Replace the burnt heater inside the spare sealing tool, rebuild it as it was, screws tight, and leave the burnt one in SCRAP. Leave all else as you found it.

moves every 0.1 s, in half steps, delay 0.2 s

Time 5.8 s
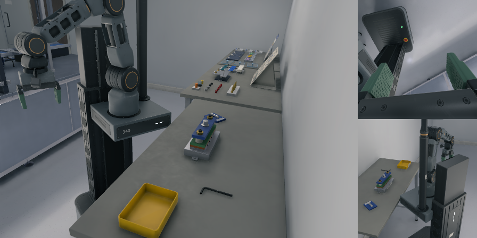C525 R385588448501600500420501440094e430504511

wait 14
R517502486500502500460
R537502469500504500460
R563504450500510500460
R583506439500520500500
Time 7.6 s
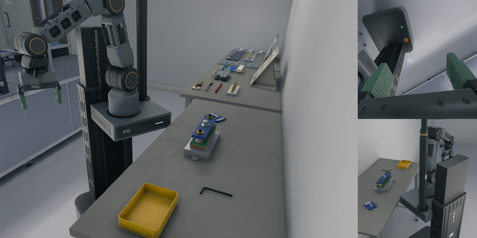C525 R387588446501600501420501440094e430504510

R601508439498534499460
R611508441498548499460
R618508449498560499460
R622508455498568499460
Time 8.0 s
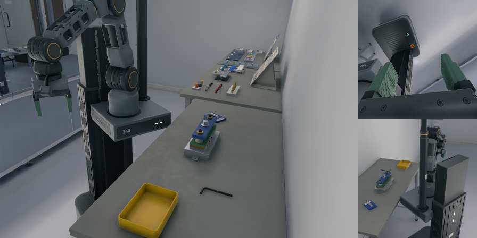C525 R407589433500600501409500458068e433505505

R626508466499576497464
R629508474499584497500
R628508485499590497500
R630508494499592497500
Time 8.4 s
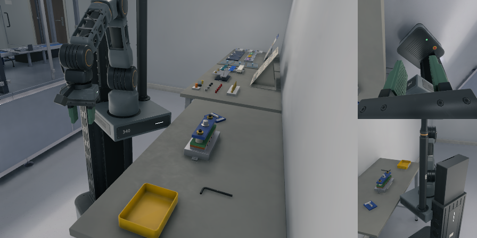C525 R434591424500600500401500511032e439506500

R631506503501594498500
R629506511501594498500
R629508522498594499500
R629508531498590499500
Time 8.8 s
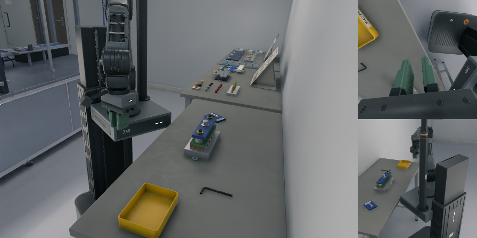C525 R462593423500600501432499573018e446507497

R625508538499584497500
R621508547499580497500
R617506557499570497500
R613506561499560497500
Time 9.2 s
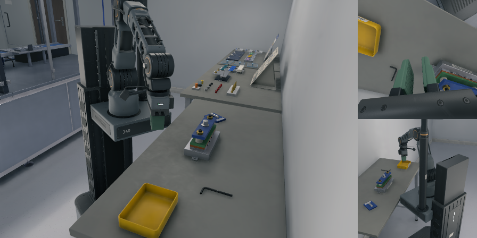C525 R491595430499600500492500600018e455509497

R606508567501548498500
R596506569501536498500
R575504561501524498500
R555504548501512498500
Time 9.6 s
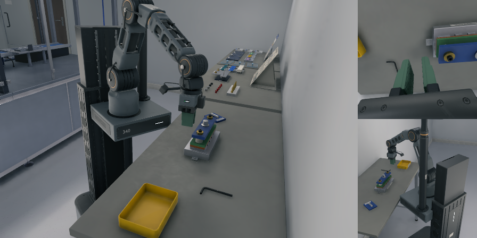C525 R515596444499600500533500594018e463510500

R534502531501504498500
R521502521
R508500510
R501500503
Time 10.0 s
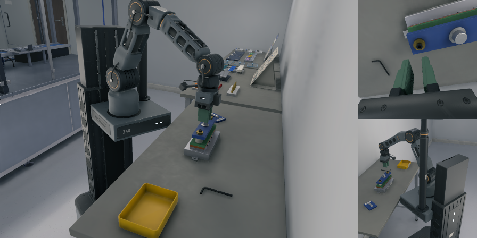C525 R526597453500600500541500591018e467511502

hold
hold
R491512500500502500500
R484526501
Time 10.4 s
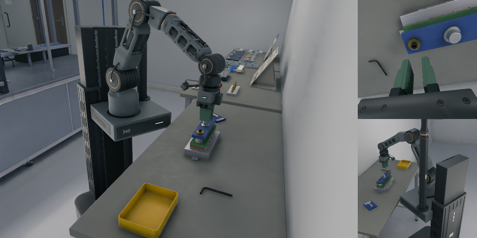C525 R527597454500600500541500591018e467511502

R481536502500502500500
R483544503500502500500
R490540502500502500500
R497530501
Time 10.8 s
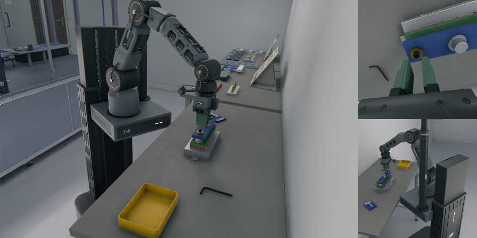C525 R523604455500600500543500590018e467511501

R499518502
R500508500500500500481
R500504500
hold
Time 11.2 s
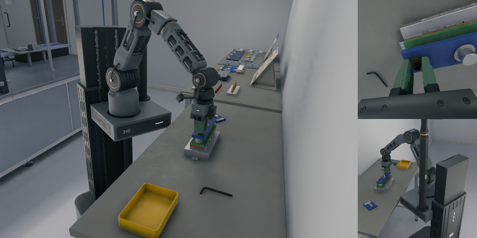C525 R522609455500600500543500590018e468512500

R500500500
hold
hold
R500500500500494500500
R500500500500458500500
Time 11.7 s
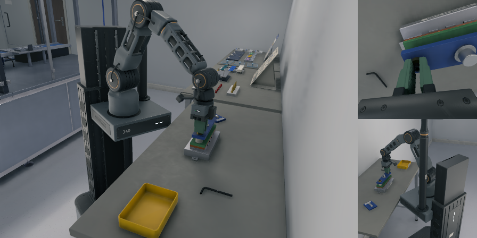C525 R522609455500600500543500590011e468512500

R500500500500422500500
R500500500500408500500
R500498500500404500500
R500498500498404499500
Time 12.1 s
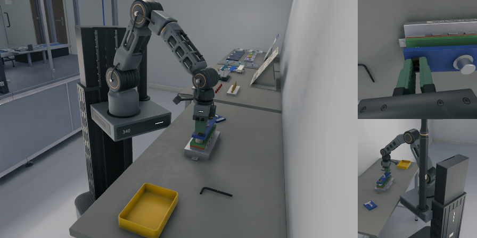C525 R523609455500600500505500600011e468512500

R500498500498404499500
R500498500499404502500
R500498500499412502510
R500498500500446500508
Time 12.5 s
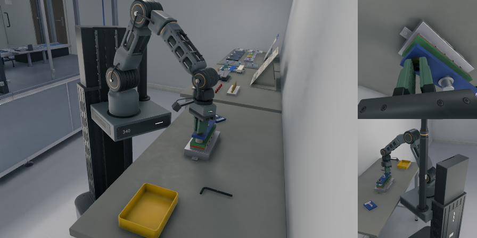C525 R523609455500600500435500576011e468512500

hold
R500500500500498500500
hold
hold
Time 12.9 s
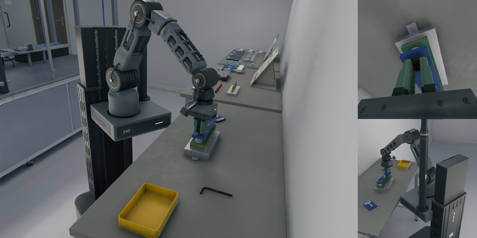C525 R523609455500600500414500551021e468512500

hold
hold
R506500511
R512498521
R516498512
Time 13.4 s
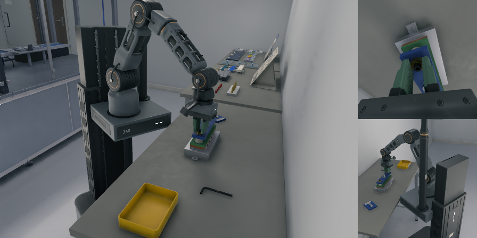C525 R523609456500600500414500551019e468512500

R515500496
R504500482
R494500471
R488500464
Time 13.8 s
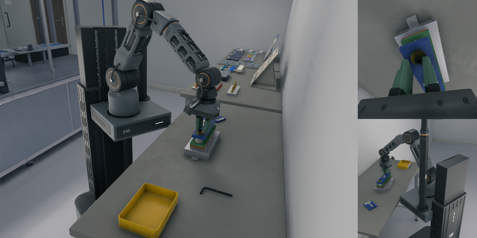C525 R525609457499600501414499551021e470513500

R487500465
R482500483
R476500504
R488500521
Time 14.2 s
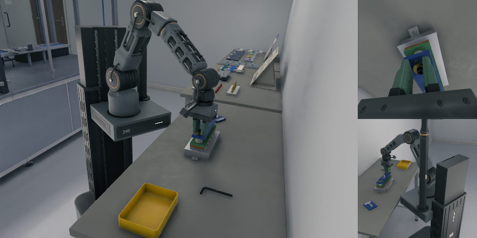C525 R521609452500600501414499551019e468513498

R504500529
R510500536
R511500534
R517502517
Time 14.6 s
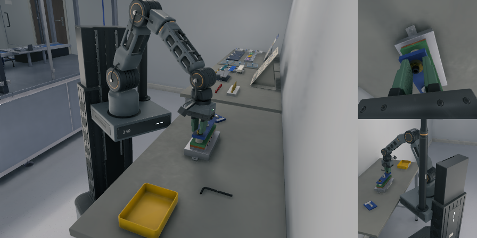C525 R522609456501600499414501551021e467511501

R522502495
R513500477
R494500471
R490500464
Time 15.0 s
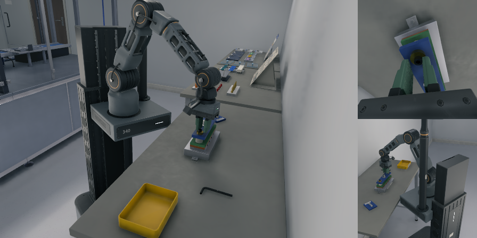C525 R525609457499600501414499551021e470513500

R489500466
R481498484
R476498504
R488500521
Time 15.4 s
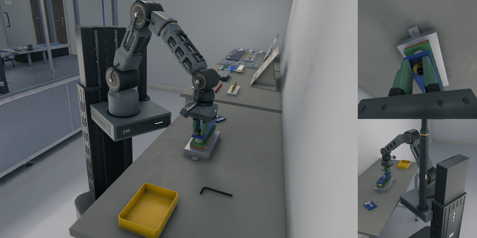C525 R521609452500600501414500551019e468513498

R504500529
R510500536
R511500534
R517502517
